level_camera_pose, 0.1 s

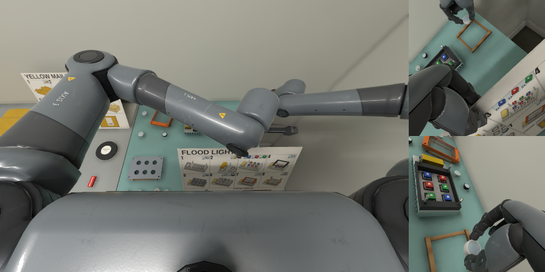R 227 550 427, 1 100 0, -72 1 69, 10, tips 17 29 123, 25 66 125, 6 45 64, -14 43 56. L 119 441 172, -6 87 -49, -7 -49 -87, 0, tips 17 -37 123, 24 -52 124, 6 -50 125, -14 -42 56. Base. Head 0 62. Camera 686, 0 88 47, 100 0 0
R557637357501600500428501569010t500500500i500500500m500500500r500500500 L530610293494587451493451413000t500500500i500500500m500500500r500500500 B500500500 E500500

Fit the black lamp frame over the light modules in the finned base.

R557637357501600500428501569000t503511497i499489497 L530610292494587451493451413000t501494498i500503499m500503499
